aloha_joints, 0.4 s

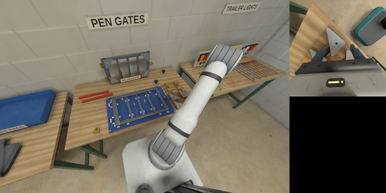R joints 57 45 102 0 33 75, 356 -455 62, 0 0 -100, -74 68 0, 82. Torso joints 599. Base. Camera -4 126 776, 60 -20 -78, -31 -95 0
[0.995, 0.789, 1.777, 0.007, 0.578, 1.313, 0.75, 0.599, 0.000, 0.000, 0.000]

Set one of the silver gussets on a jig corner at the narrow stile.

[0.996, 0.821, 1.770, 0.006, 0.552, 1.314, 0.75, 0.598, 0.000, 0.000, 0.000]
